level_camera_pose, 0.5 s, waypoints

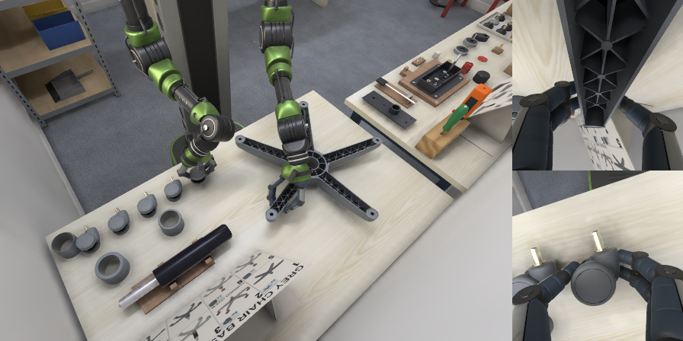R -161 813 541, -8 98 15, 89 0 47, 44, tips 0 -30 144, 12 31 146, -12 30 146. L 111 795 415, -35 79 -51, 82 0 -57, 29, tips 0 24 145, 12 -23 147, -12 -23 147. Base. Camera 855, 4 83 56, 100 -4 0
R460703385492598515589500547044t500500500i500500500m500500500 L528699354465579449582500443029t500500500i500500500m500500500 B500500500

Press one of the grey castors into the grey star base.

R475678378520596479583494555029t500522494i500482496m500479494 L524699363457579456571499429015t500476491i500518494m500518494 B500499500
